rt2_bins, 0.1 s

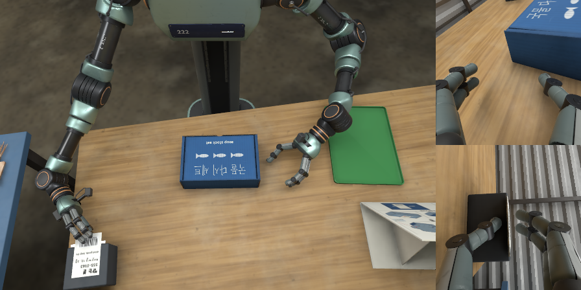R 716 -326 74, 72 70 0, 0 0 100, 20, tips 0 -19 145, 12 18 146, -12 18 146. L 481 241 51, 57 -68 -45, -82 -51 -26, 90, tips 0 55 145, 12 -53 146, -12 -53 147. Base. Camera 823 102 922, -44 -7 -90, -5 100 -5

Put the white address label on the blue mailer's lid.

0 128 128 128 128 128 128 229 128 130 128 128 126 128 128 127 128 128 128 128 128 128 128 72 128 128 128 128 128 128 128 128 128 128 128 128
